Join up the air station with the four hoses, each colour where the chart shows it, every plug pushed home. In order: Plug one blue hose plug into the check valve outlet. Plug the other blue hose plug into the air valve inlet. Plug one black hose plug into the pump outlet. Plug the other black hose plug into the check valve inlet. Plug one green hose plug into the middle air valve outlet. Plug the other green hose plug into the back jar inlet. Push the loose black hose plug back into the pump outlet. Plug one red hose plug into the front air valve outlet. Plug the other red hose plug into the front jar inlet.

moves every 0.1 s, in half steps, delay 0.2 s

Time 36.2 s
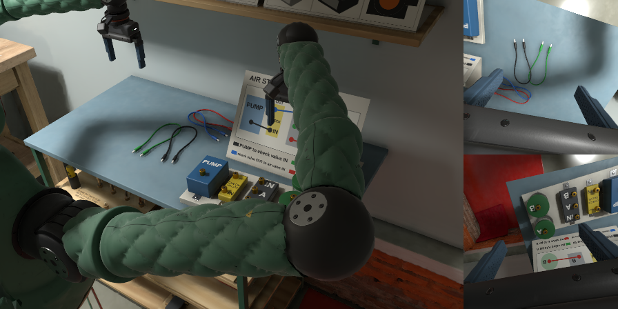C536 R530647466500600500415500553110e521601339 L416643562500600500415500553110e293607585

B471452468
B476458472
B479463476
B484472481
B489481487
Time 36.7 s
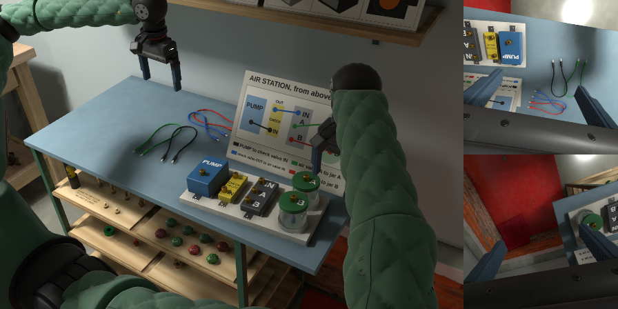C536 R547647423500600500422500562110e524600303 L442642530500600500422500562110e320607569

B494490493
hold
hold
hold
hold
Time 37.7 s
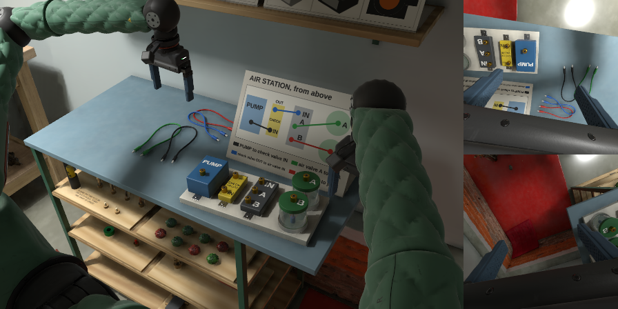C536 R550648411497600497426500568101e524598288 L449643520500600501420500560110e331607561

R484510553475538532500 L477524484505446497500e489486494
R482512559477542536492 L475524480507440498496e489486494
R481512564479544540500 L475526480507438498500e493486492
R479514565482546542493 L472526481507438498495e493486492
R480522568487546543500 L471526482507438501500e498486493
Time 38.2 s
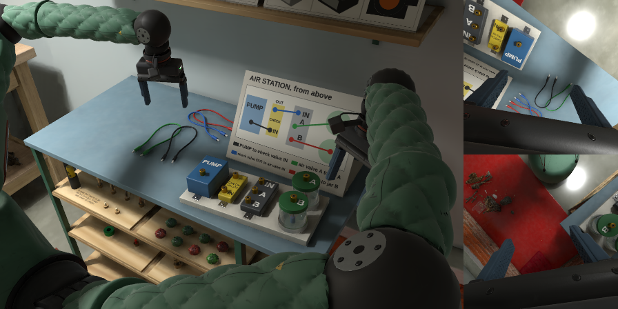C536 R546651426465592482454500589085e526581313 L444650517501600506401500515096e326604559

R481528569491544544492 L471524482507440501496e503484492
R480538574495544545500 L472526481506438502500e505484494
R482548575498544544492 L469526481506438502495e508484493
R483556573503546545500 L471526482506438502500e511486493
R485562577505546545493 L469528481506438505496e513486493
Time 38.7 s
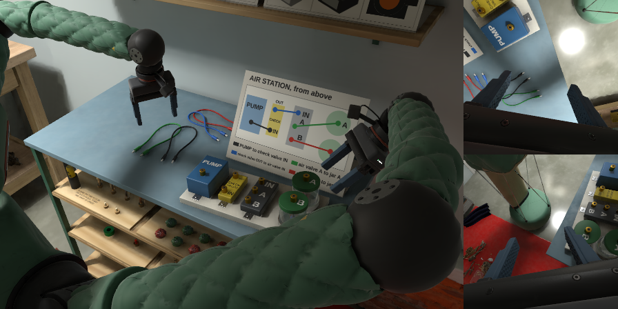C536 R542660446426567497495500600062e535584333 L437658512494599512410500457082e324598556

R488566577510546546500 L470526479506438505500e513486493
R489566575514546544494 L469526478503438505496e512488494
R493560568516542538500 L470526479503438505500e511490496
R494550559515536532497 L471526482503438505495e512494497
R495538545513530523500 L476528492502438507500e511496499
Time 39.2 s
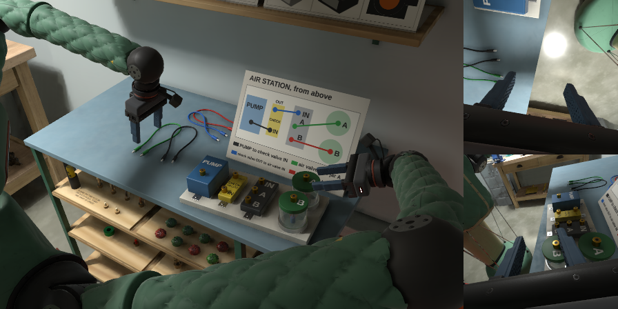C536 R539679469412527538540500592049e549608340 L429667506482598510455500411074e325592553

R497526530510522516500 L483528502501438506496e510500500
R496510515507512508500 L492526517499438507500e509508505
R495500503 L501526531499438507495e509512507
L509526547499438507500e510516510
L518526562498438506496e510520513
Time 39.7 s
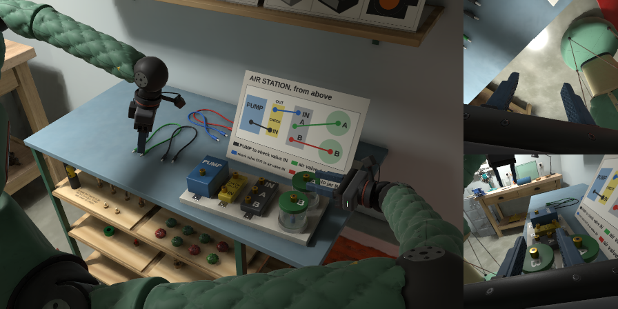C536 R539686476416512553554500584046e553618340 L426675507473596498507500400060e325591552

L526526574498440506500
L530526579498440506495
L530526582496440505500
L532526586496438505496e517526514
L533526584496438502500e517544521
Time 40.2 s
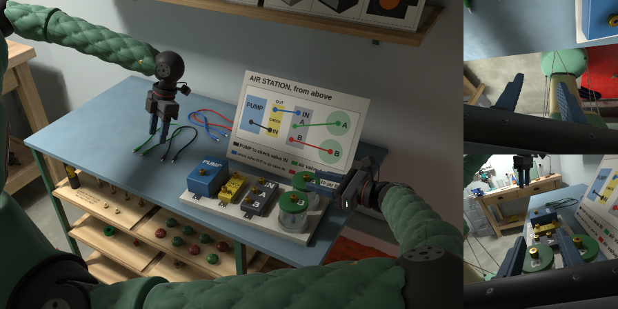C536 R539686476416512554554500584046e553618339 L433683529475594477567500426051e325598556

L534526583496438502496e512562530
L535528586496438502500
L536528587494438501495
L536526584493440499500
L537526585493438499496
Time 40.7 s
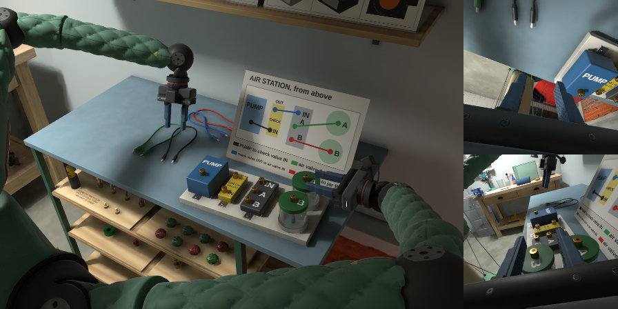C536 R538686476416512554554500584046e553618339 L444692553490592461597500476038e326609561

L539526586494438498500e520544516
L538524588494440498495
L538526588494440498500
L539526586495440496497e525542514
L534528580497444495500e520542513
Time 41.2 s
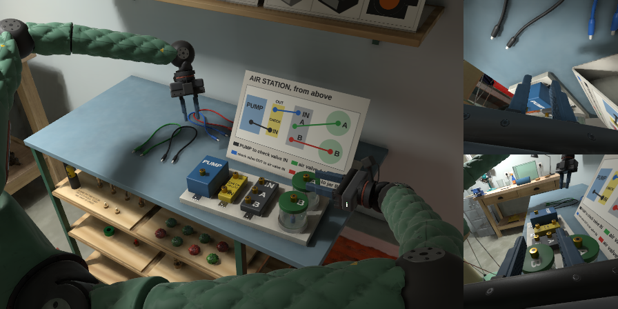C536 R538686476416512554554500584046e553619339 L454699575513589456596501529029e328617564

L530532569497452495500e524538511
L525542543498468496500
L518554516500482497500
L512552501501492498500
L505538497
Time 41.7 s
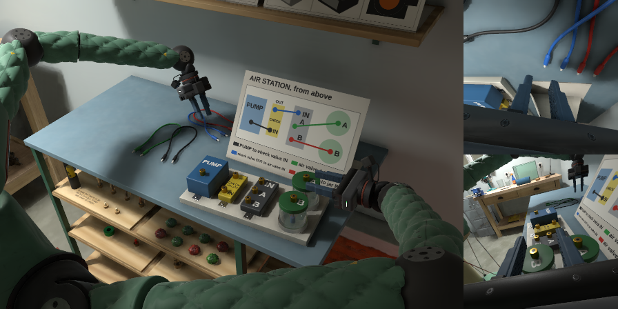C536 R538686476416512554554500584046e553618339 L463711593533587463574501567026e331626567

L501520496
hold
hold
hold
hold
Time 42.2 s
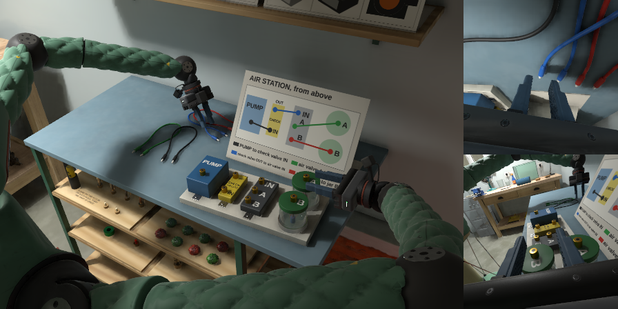C536 R538686476416512554554500584046e553618339 L464717592534587463573500568026e332629568

hold
R497494498 L498496496
L498494496
R497494498
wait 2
L506512492
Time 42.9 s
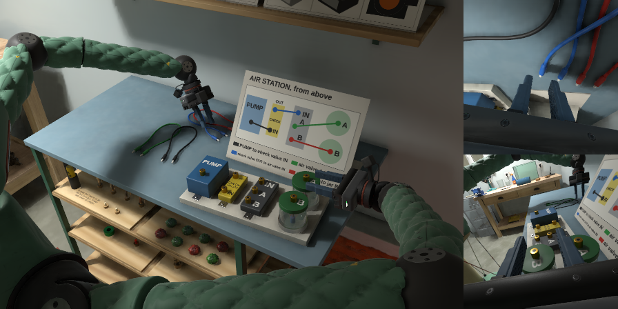C536 R538686476416512554554500584046e552618338 L464717592534587463573500568026e332628568

L514526485
L515530484
L514524485
L509522489502500501500
L502520494
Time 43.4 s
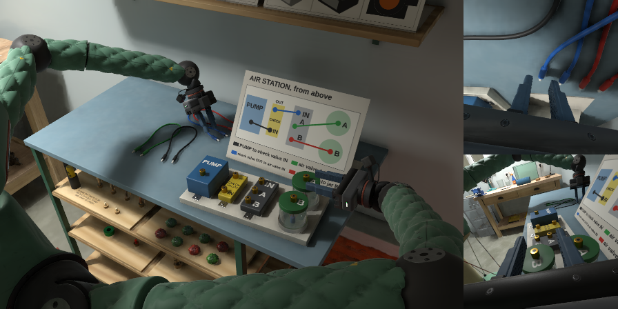C536 R538686476416512554554500584046e552618338 L467722590534587463573500568026e335631568

L500518497
L498516499
L498510499
hold
hold
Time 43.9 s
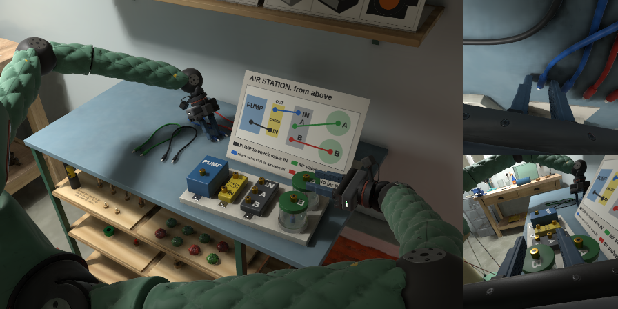C536 R538686476416512554554500584046e552618338 L469728588533587464573500568026e338633568

L497496500501500498474
hold
hold
hold
hold
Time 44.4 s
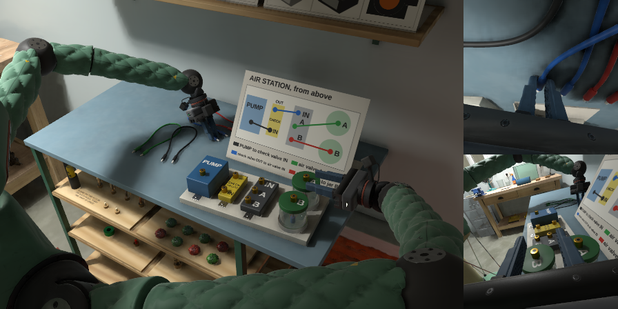C536 R538686476416512554554500584046e552618338 L469728588534587464573500568010e338633568

hold
R497498500 L496472499503500505500
L494446501510500510500e518484496
R497498500 L494418498515502514500e515466491
L487406490518502516500e517446485
L481398475518502516500e504448485
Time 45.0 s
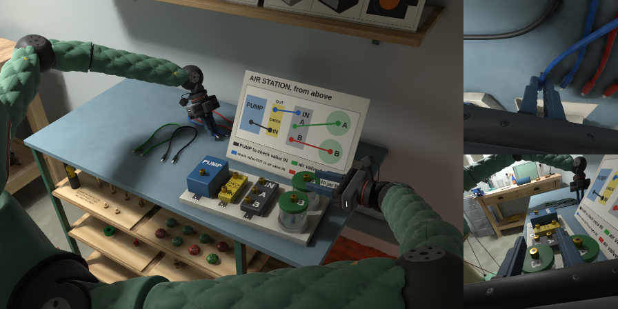C536 R538686476416512554554500584046e553618339 L468721588529590468574500568010e337627567

R497496498 L473408456515502514500e494458488
L465420437511504511500
L461436424508506509500
L458448414505506504500
L456454410503508502500
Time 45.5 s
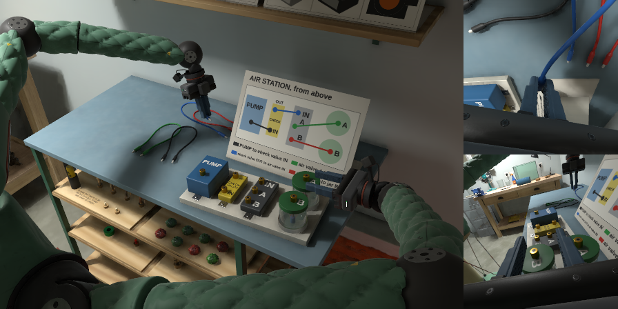C536 R538686476416512554554500584046e553618339 L462697577517597481575500566010e330611562

L456458407502508504500
L457460408500506503500e481470485
L459458407500506503500
L457456408500506503500
L457458408503508502500
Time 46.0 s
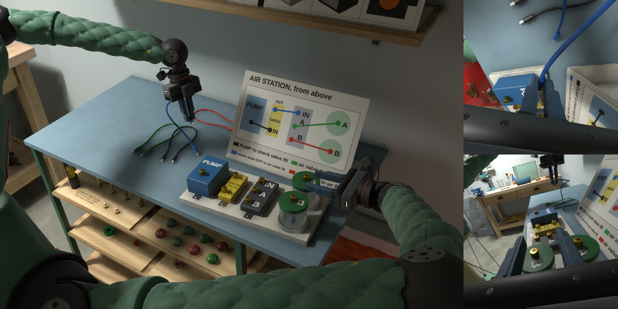C536 R538686476416512554554500584046e553618339 L452687554513598484579499561010e321603558

L457458408503508502500
L456458407500506503500e486470482
L456460410500506503500
L457460408502506501500
L457458408503508502500
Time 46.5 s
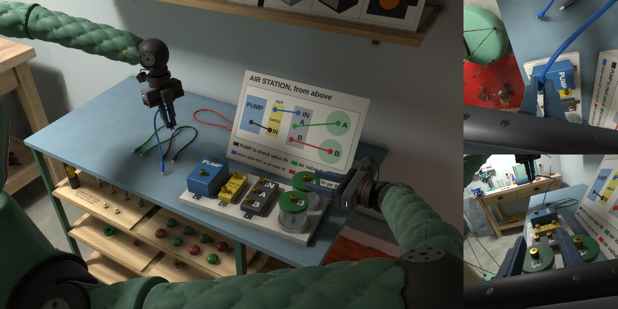C536 R538686476416512554554500584046e553618339 L440674526510599486583500556010e311592551

L457458408502508504500e496468479
L457458405500506503500e497466478
L460458408503508502500e500466477
L462458406505512504500e510462475
L472460407508520506500e532454472
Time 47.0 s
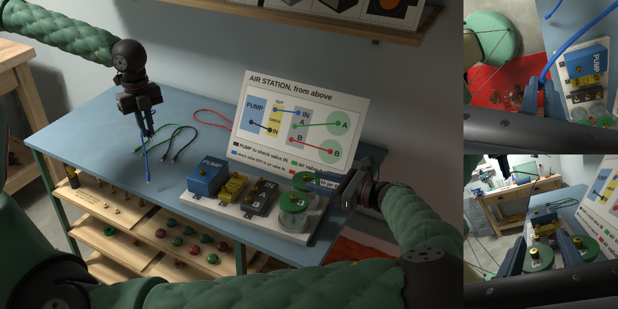C536 R538686476416512554554500584046e553619339 L429664501507599489586499551010e306582544

L485464412512528507500
L505474428518534509500
L521484453522538507500
L532492469522540504500
L536494480520538503500
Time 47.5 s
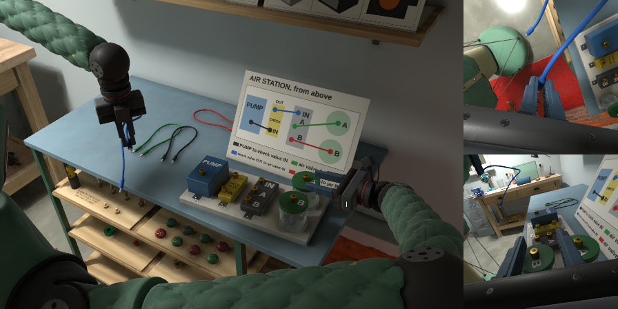C536 R538686476416512554554500584046e553619339 L426655479499600502596500528010e320568534

L540496485524540501500
L540496485524540498500e572472473
L539496482522538497500e565476472
L542496482524540496500
L544496483523540493500
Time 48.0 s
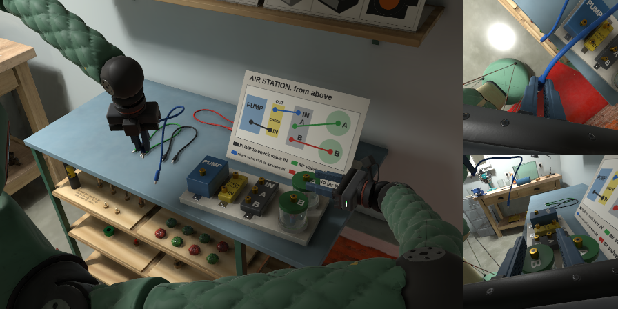C536 R538686476416512554554500584046e553618339 L437654474502597523600500491010e338559527

L544496483522538492500
L545496482523540490500
L543494480521540489500
L543494480520538488500e535494484
L546494480520540485500e534496486
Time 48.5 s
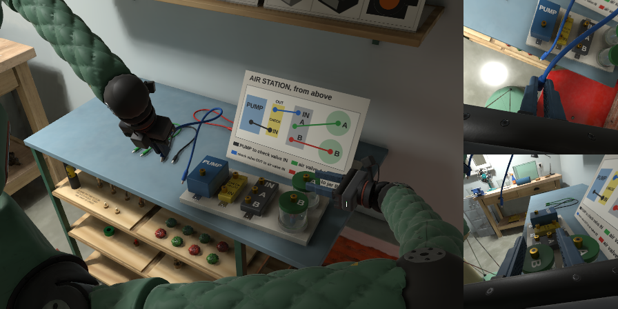C536 R538686476416512554554500584046e553618340 L449654469518590539590500457010e348556521

L546494477518540484500
L546494477516540482500
L547494479516540480500
L551494484514540478500e525518514
L558500497512540479500e523530528
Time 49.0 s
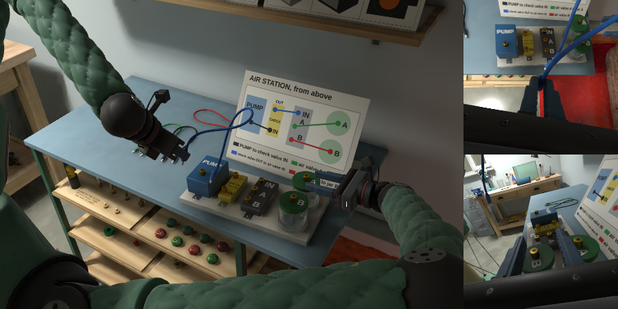C536 R538686476416512554554500584046e553618340 L464653463548577542566500425010e356555518

L566504513512540479500e523548548
L572512538509534479500e518564565
L576518559506530482500e512578575
L570520573504524485500e506578573
L562520579501518488500e504574566
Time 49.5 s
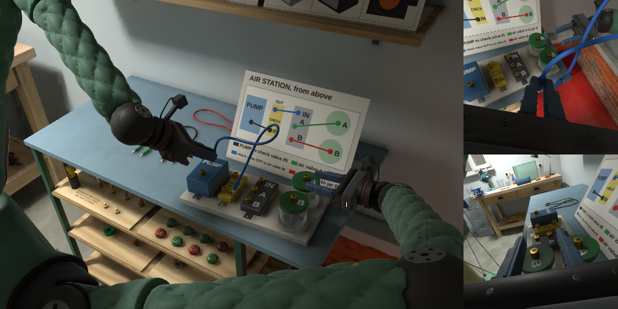C536 R538686476416512554554500584046e553618340 L482655467573562528535501406010e359567531

L558520578503514490500e506570558
L556520574502512491500e506568551
L548518565501510493500e506560541
L542514560501510493500e506552535
L533510549501508493500e509544527
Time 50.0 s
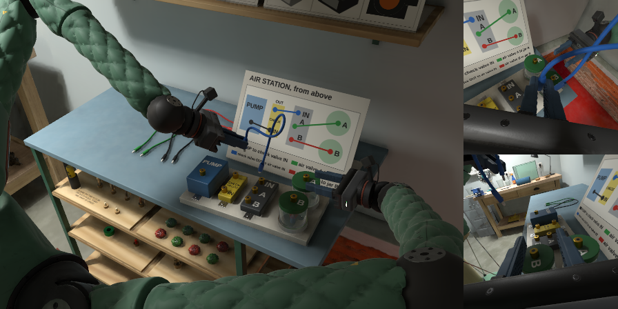C536 R538686476416512554554500584046e553619339 L500661487582554517520501402010e358583544

L528510539499506494500e510538523
L519506530500504497500
L512502520500504497500
L505500509500502497500
hold
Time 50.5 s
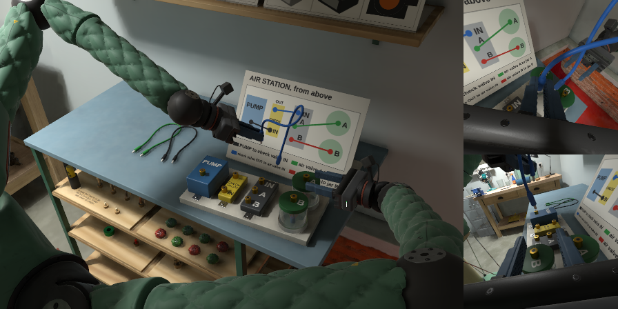C536 R538686476416512554554500584046e553618339 L509665498585551512513500401010e358591549

hold
hold
hold
hold
L496496499
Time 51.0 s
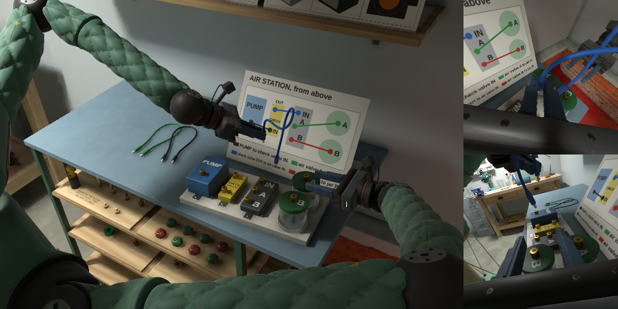C536 R538686476416512554554500584046e553618339 L509665499586550511513500401010e358591550

hold
hold
hold
hold
hold
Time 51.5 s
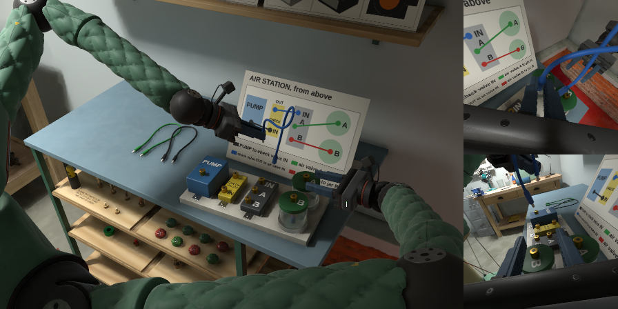C536 R538686476416512554554500584046e553618339 L509665499586550511513500401010e358591550

hold
R485488503498500496500
R470478509498500493497
R456466514495500491500
R448462515493500489500
R448462518493500489500
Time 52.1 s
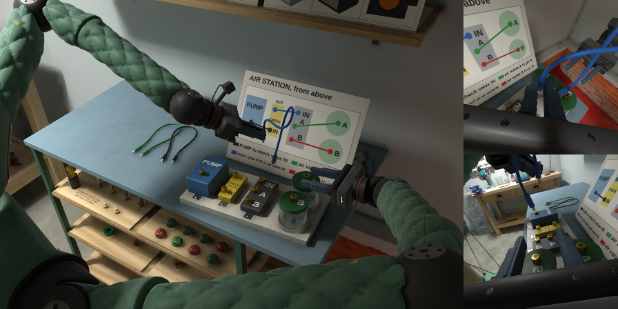C536 R534683478417515553554500584043e552616339 L509665499586550511513500401010e358591550

R454466517493500489500
R459472514495500491500e489466527
R465482513497500495497e493474528
R465490516
R466498517498500499500
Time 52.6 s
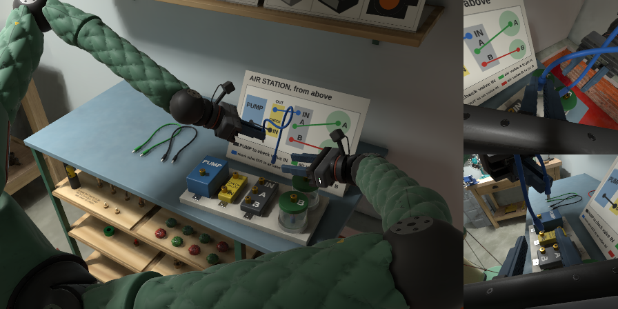C536 R521675483419526552554500584040e547604341 L509665499586550511513500401010e358591550

R470502515
R475502513
R484502508
R493498502501500498497
hold
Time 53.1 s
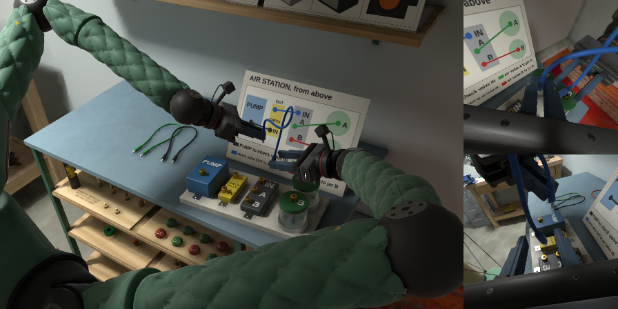C536 R515676486419527552554500584040e547603345 L509665499586550511513500401010e359591550

hold
R498498499500500500463
hold
hold
R496496499
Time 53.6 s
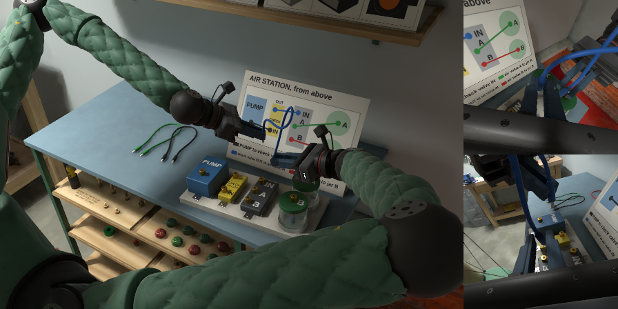C536 R515676486419527552554500584011e547603345 L509665499586550511513500401010e358591550

hold
hold
hold
hold
hold
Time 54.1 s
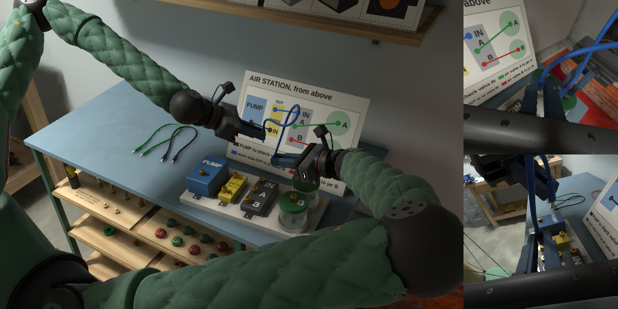C536 R515676486419527552554500584010e547603345 L509665499586550511513500401010e358591550

hold
R495504509497508498500 L489506507500492500500
R494510521497516495500 L482518516500484500500e511520509
R491516528495522493500 L477530523501478498500e516528512
R490522533493528492500 L473536527501472498500e520532513
R490526535493532492500 L469542529500468497500e527534511
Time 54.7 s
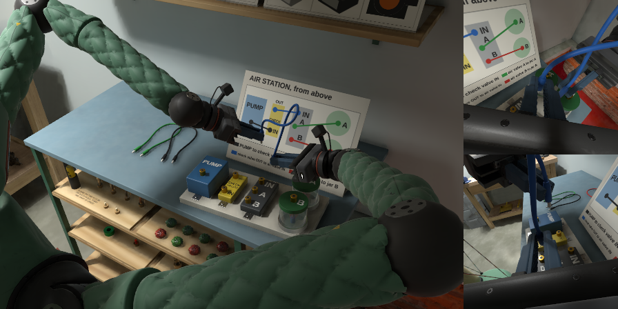C536 R515677489423529556559500581010e547602345 L507667501585550516519500402010e359593550

R489526537492532491500 L465544531501466498500
R490526535492532491500 L465544531500466500500
R489526537491532493500 L464544530500466500500e529528508
R490526535491532493500 L465544531501468498500e533526503
R490526535491532493500 L465544531501468498500e536528503
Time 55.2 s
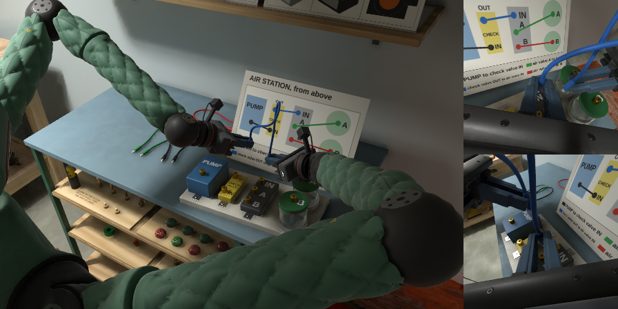C536 R512686499446540574581500559010e547601349 L499681510576549542549500413010e364601554

R490528533489534494500 L465544528500466500500e538532504
R490524533491532495500 L466540527502468501500e536530503
R491522528492528497500 L470538525503472500500e533532503
R492522524492524497500 L474536520501478498500e529530502
R493526515494516498500 L483534512500484500500e525528504
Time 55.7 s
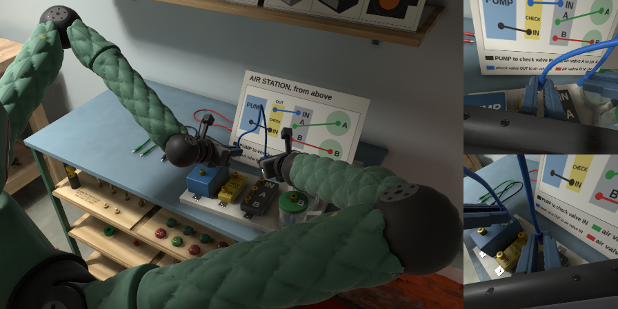C536 R510693508470548582594500535010e549605354 L491692517562549562571500429010e370606554

R494532511496510499500 L487538507500490500500e525532504
R496536505 L492536504
R497534500500502500500 L497530500
R498516499 L498516499
hold
